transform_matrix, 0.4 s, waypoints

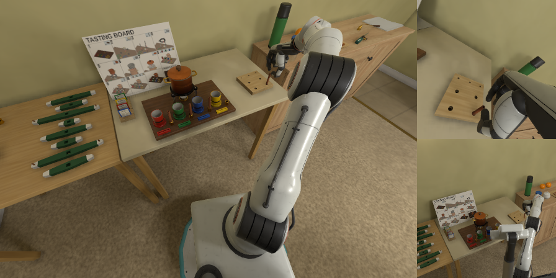R 751 -329 93, 3 1 -100, 100 3 3, 11, tips 24 44 155, 25 89 157, 9 62 105, -14 57 94, -31 55 84. Base. Camera 13 143 614, 57 -10 -82, -17 -99 0
matrix: -0.027 0.999 0.035 0.751 1.000 0.026 0.009 -0.329 0.009 0.035 -0.999 0.093; gripper: 0.011; thumb: 0.024 0.044 0.155; index: 0.025 0.089 0.157; middle: 0.009 0.062 0.105; ring: -0.014 0.057 0.094; little: -0.031 0.055 0.084
base: 0.000 0.000 0.000

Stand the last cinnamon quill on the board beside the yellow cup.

matrix: -0.025 0.999 0.039 0.751 1.000 0.025 0.004 -0.328 0.003 0.039 -0.999 0.048; gripper: 0.010; ring: -0.014 0.057 0.093; little: -0.029 0.055 0.084
